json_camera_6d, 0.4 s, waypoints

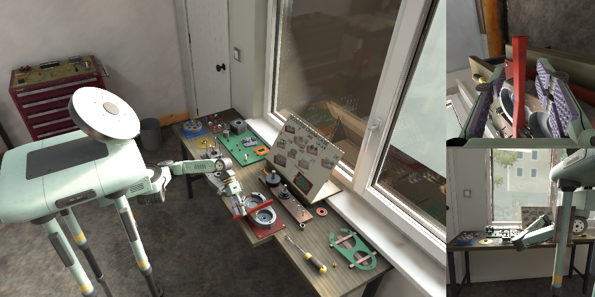R 88 307 1494, 35 93 -14, -26 24 94, 45. Base. Camera 1209, -4 -80 -60
{"arm": {"position": [0.088, 0.307, 1.494], "rotation": [-0.898, 0.295, -0.325, -0.260, 0.237, 0.936], "gripper": 0.045}, "base": [0.000, 0.000, 0.000]}

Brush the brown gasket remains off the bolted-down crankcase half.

{"arm": {"position": [0.090, 0.309, 1.489], "rotation": [-0.899, 0.293, -0.326, -0.398, -0.235, 0.887], "gripper": 0.045}, "base": [0.000, 0.000, 0.000]}
